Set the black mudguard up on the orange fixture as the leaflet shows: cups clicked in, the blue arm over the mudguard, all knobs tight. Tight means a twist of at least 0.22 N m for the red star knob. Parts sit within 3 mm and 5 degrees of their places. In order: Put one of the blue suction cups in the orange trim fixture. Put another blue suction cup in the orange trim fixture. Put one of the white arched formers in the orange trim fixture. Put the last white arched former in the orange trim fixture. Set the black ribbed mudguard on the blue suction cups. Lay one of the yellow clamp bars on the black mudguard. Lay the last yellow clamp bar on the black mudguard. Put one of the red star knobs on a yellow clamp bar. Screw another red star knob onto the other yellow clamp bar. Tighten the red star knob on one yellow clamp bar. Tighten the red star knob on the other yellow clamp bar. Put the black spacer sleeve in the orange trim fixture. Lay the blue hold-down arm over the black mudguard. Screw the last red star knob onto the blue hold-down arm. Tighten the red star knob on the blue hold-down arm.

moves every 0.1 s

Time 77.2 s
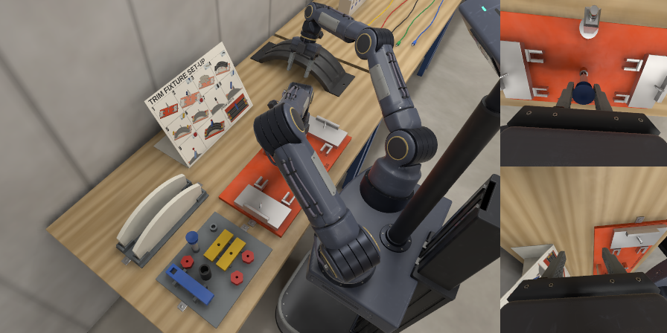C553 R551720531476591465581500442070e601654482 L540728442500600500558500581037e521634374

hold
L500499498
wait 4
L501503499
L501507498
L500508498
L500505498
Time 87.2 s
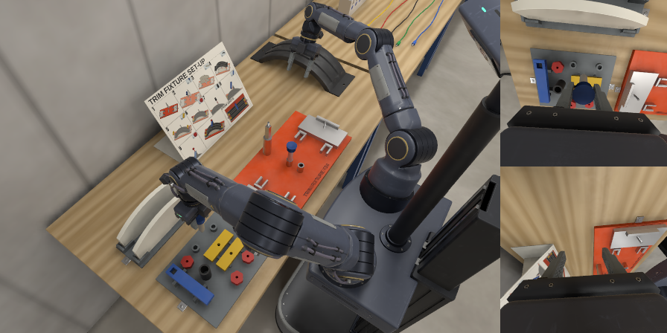C553 R551720531476591465581500442070e601654482 L469720365500600500558500581037e513623312

L546497538
L550499542
L551500543e498499519
L550500542
L550500541
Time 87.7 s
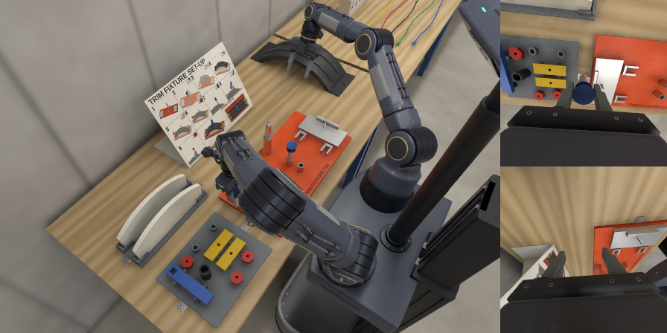C553 R551720531476591465581500442070e601654482 L495720388500600499558501581037e514621322

L550499541
L551499542
L551499542
L550499541e500506539
L550499542e502507542
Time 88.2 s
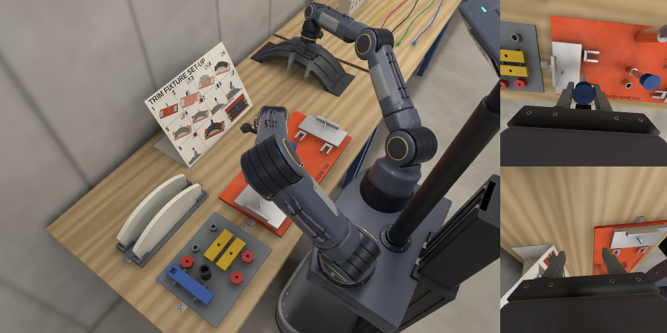C553 R551720531476591465581500442070e601654482 L522720411500600499558501581037e515622340

L549500541e506508544
L549500540
L548501539
L542503534
L533511527
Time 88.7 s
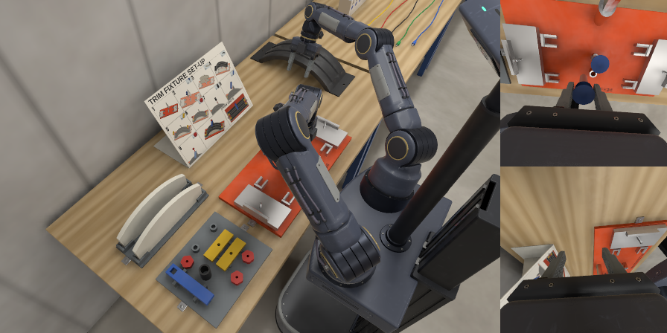C553 R551720531476591465581500442070e601654482 L546721431500600499558501581037e521626364

L521518518
L510517508
L504512502
L501506499
hold
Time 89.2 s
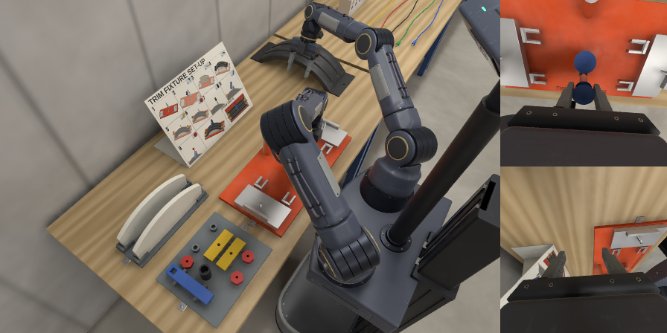C553 R551720531476591465581500442070e601654482 L550728435500600500558500581037e524630372

hold
hold
L500499498
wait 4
L500504498
L500508498
L500508498
L500506498
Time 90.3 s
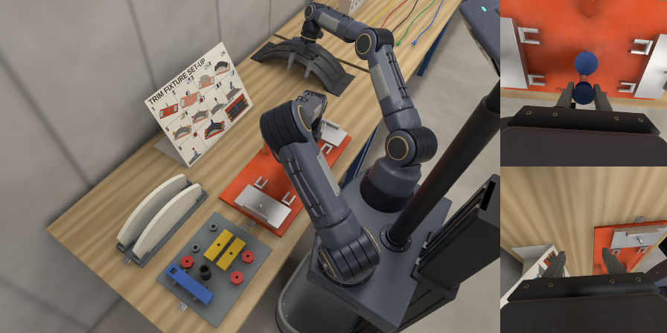C553 R551720531476591465581500442070e601654482 L550731435500600500558500581037e524631373

L500504498e496505502
L501503499
hold
L500500498
hold
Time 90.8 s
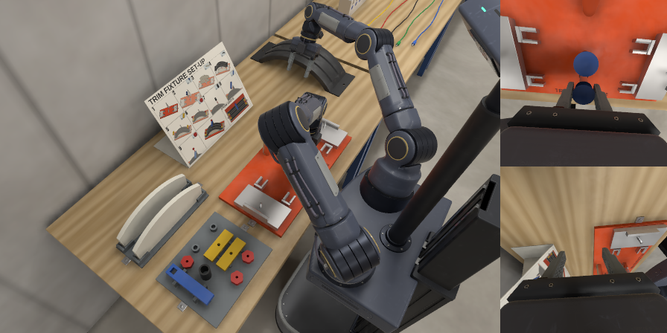C553 R551720531476591465581500442070e601654482 L550732435500600500558500581037e523632374

hold
hold
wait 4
L500504498
L500508498
L500509498
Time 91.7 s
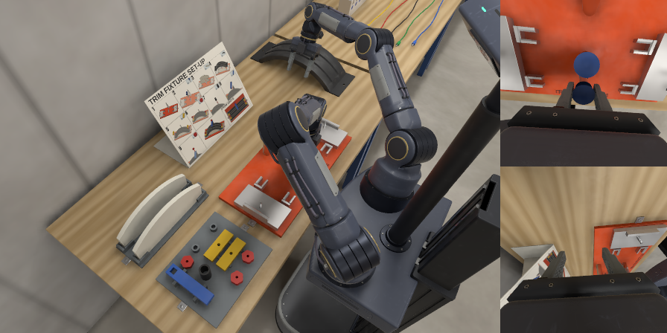C553 R551720531476591465581500442070e601654482 L550734435500600500558500581037e523633374

L500508498
L500509498
L500511498
hold
hold
L500507497
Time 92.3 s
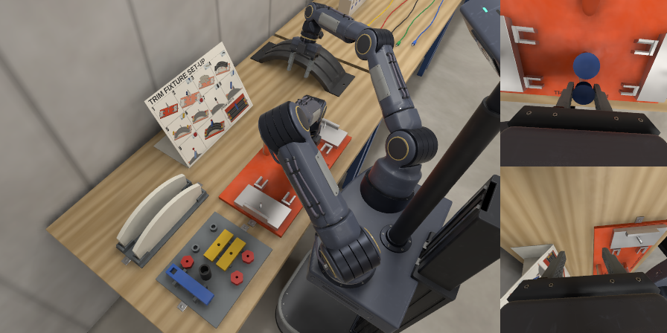C553 R551720531476591465581500442070e601654482 L550735435500600500558500581037e523633375

L500503497
L500500497
L500497497
L500496497
hold
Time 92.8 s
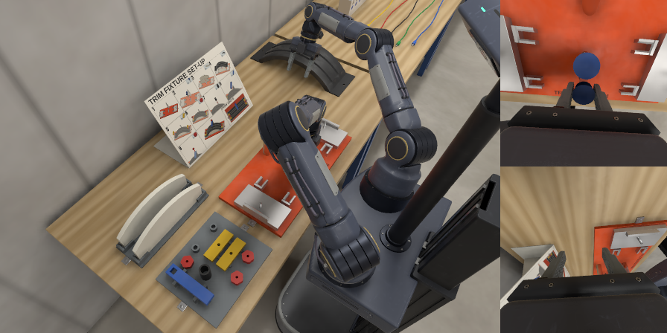C553 R551720531476590465581500442070e601654482 L550735435500600500558500581037e523633374

hold
hold
L500496498500500500523
hold
hold
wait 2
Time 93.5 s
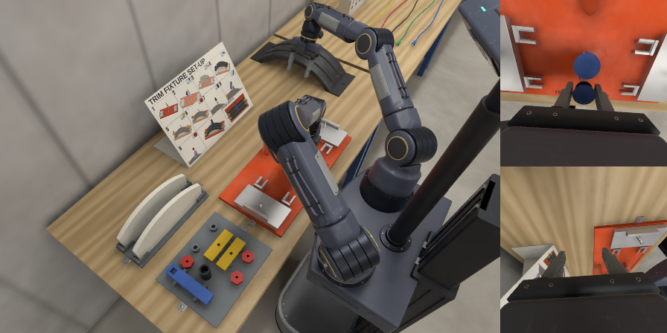C553 R551720531476591465581500442070e601654482 L550734434500600500558500581048e523633374

hold
L500500499
hold
hold
hold
L501486499
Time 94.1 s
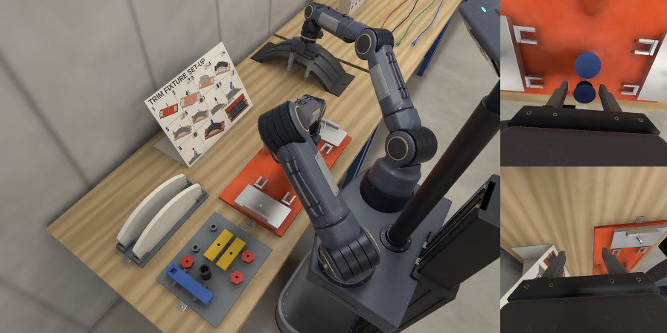C553 R551720531476591465581500442070e601654482 L550734434500600500558500581060e523633374

L500471498
L496462496
L489462494500501500482
L478472489500508500500e488494478
L466484484500517500500e480499476
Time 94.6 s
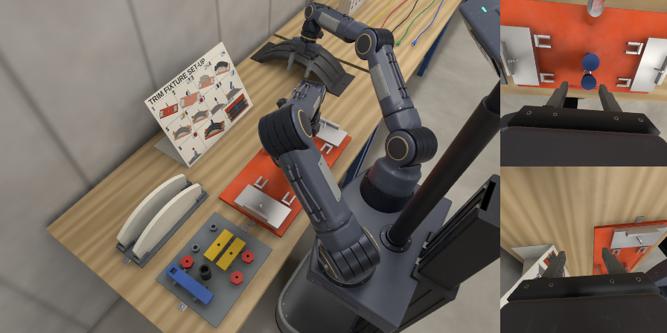C553 R551720531476590465581500442070e601654482 L545718432500600500562500579060e522627364

L453492478499523500500e475501471
L443493474500525500500e475502466
L440495471500525501500e476504464
L440495472500526501500
L441495473499526500500
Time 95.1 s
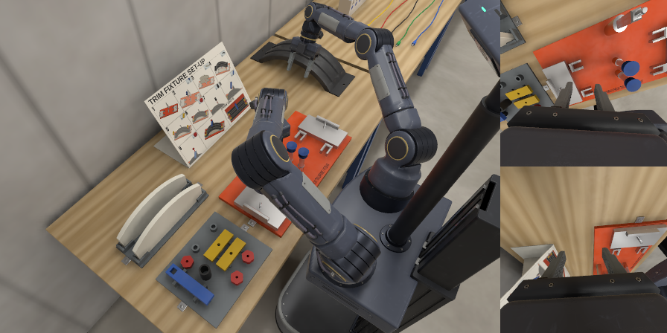C553 R551720531476591465581500442070e601654482 L516714420500600500590500544042e509628346

L440494472500525500500
L439494471500526500500
L441495472500526501500
L441495473500526501500
L440495473500526501500e484516481
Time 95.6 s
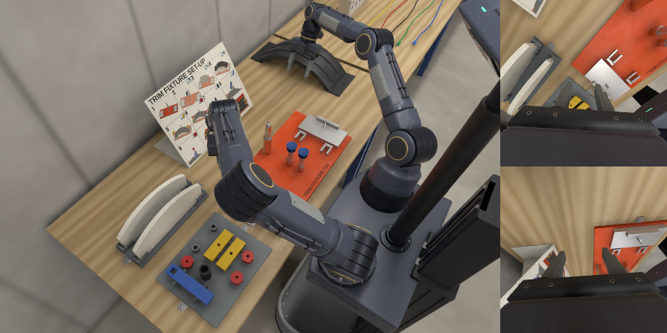C553 R551720531476591465581500442070e601654482 L484712406500600500600500499042e502632331

L445496474500527500500
L449497476500528500500
L448500476500525501500
L446503475500520501500
L453505477500516501500
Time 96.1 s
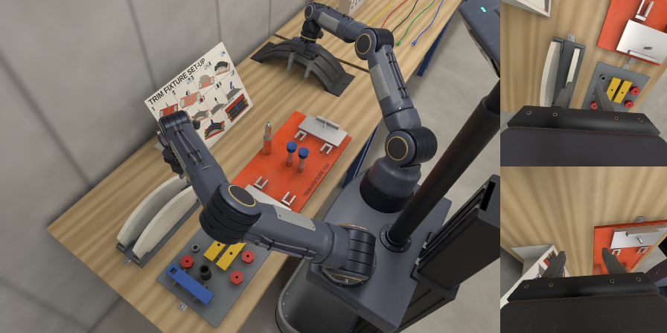C553 R551720531476591465581500442070e601654482 L455711393500600500590500456042e494641325

L462506482500514501500
L476504488500510501500
L487503493499506501500
L495501497
L499500499500501500500
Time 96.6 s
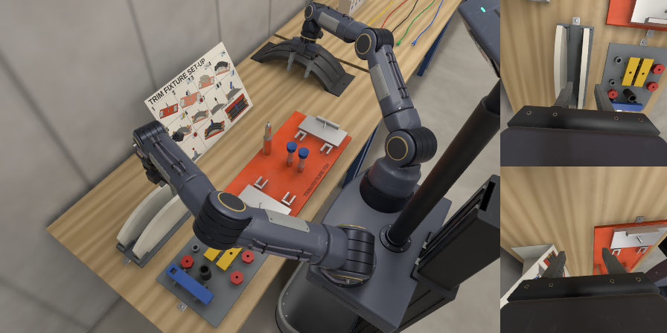C553 R551720531476591465581500442070e601654482 L443713387500600500581500442042e491646325

hold
hold
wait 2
L501499500
L502499501
hold
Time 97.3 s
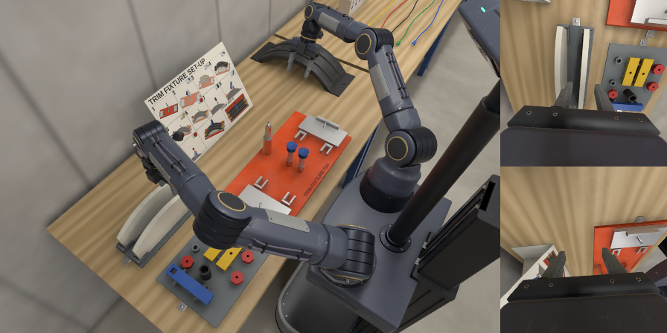C553 R551720531476591465581500442070e601654482 L443713388500600500581500442042e491646326

L501499499
hold
hold
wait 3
L501510499
L501521499e493511499
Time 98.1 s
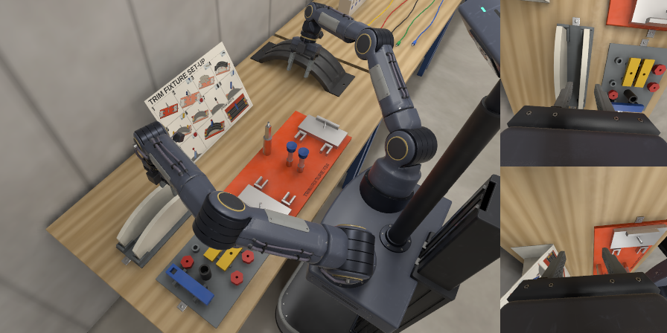C553 R551720531476591465581500442070e601654482 L443716387500600500581500442042e491646325

L500531499
L500532499
L501530499
L501525499
L500521499
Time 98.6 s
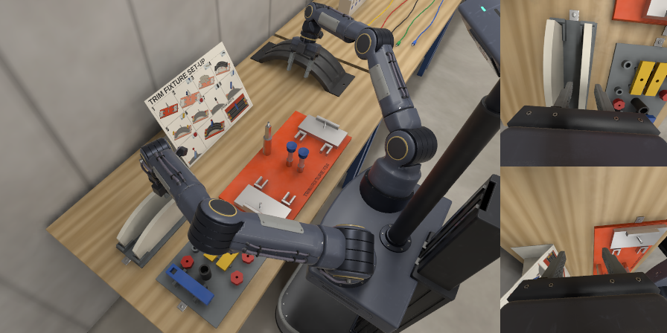C553 R551720531476591465581500442070e601654482 L443731387500600500581500442042e487652325

L501518499
L501513499
L500508499
L500503499
L501501499
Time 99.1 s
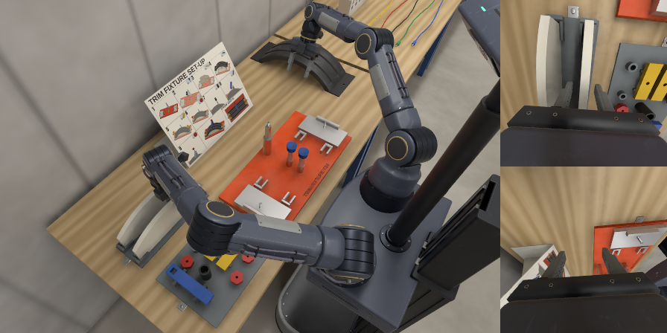C553 R551720531476591465581500442070e601654482 L443737388500600500581500442042e486655326

L501500499500500500460
L501499499500500500460
L501499499500500500460
L501499499500500500462
hold
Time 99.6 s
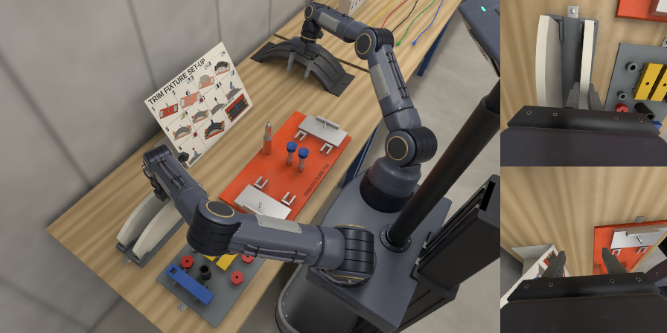C553 R551720531476591465581500442070e601654482 L443737388500600500581500442015e486655326

hold
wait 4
L500487499
L501475499
L502466500e506489499
L506464502500500501500e506488500
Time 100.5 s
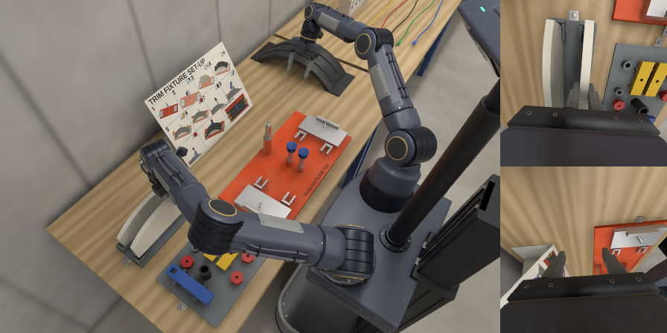C553 R551720531476591465581500442070e601654482 L443729387501600500581499442015e488652325

L515465507
L527466513
L540466519
L548467522
L555469525
